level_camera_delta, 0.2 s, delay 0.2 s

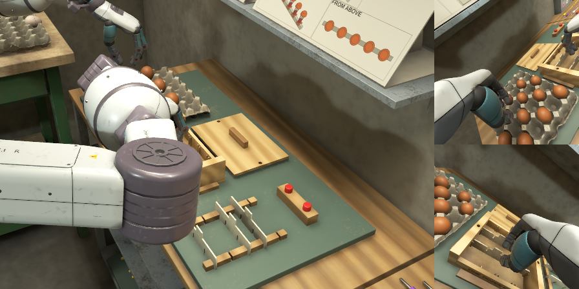R -122 704 987, 6 100 2, 88 -6 48, 19, tips 21 38 153, 29 78 155, 6 78 154. L -251 627 1295, 0 100 0, -99 0 -12, 19, tips 21 -39 153, 29 -78 155, 5 -78 154. Base. Camera 801, 1 58 81, 100 -2 0

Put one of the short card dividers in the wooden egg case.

R524461437500500502501t500500500i500499500m500500500 L500500500500500500501t500500500i500499500m500500500 B500500500
